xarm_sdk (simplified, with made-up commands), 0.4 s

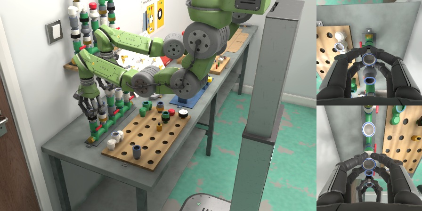R 603 2 204, -1 2 -100, -100 -3 1, 4, tips 20 -9 145, 18 11 145, -18 14 146, -18 -17 146. L 603 154 145, 0 0 -100, 100 -5 0, 6, tips 21 9 145, 18 -13 145, -18 -13 146, -18 13 146. Base. Camera -179 1073 904, 37 -76 -53, -90 -44 0
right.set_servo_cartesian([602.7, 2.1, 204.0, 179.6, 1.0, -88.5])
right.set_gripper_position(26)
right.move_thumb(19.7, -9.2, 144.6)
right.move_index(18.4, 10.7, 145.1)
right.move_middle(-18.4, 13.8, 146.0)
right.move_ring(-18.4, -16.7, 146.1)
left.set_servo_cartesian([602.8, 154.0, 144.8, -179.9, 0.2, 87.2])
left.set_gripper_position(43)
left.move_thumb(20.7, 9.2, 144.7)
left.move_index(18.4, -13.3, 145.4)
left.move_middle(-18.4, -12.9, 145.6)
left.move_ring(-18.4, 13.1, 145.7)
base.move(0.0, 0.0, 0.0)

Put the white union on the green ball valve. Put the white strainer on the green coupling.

right.set_servo_cartesian([603.1, 2.1, 204.2, 179.8, 0.9, -88.5])
right.set_gripper_position(226)
right.move_thumb(18.4, -25.2, 147.0)
right.move_index(18.4, 25.7, 147.3)
right.move_middle(-18.4, 25.5, 147.0)
right.move_ring(-18.4, -24.8, 147.1)
left.set_servo_cartesian([603.5, 155.2, 145.0, -180.1, 0.1, 87.3])
left.set_gripper_position(228)
left.move_thumb(18.5, 25.6, 146.6)
left.move_index(18.4, -25.7, 146.2)
left.move_middle(-18.4, -25.9, 146.4)
left.move_ring(-18.4, 25.6, 146.5)
base.move(-0.1, 0.0, 0.0)
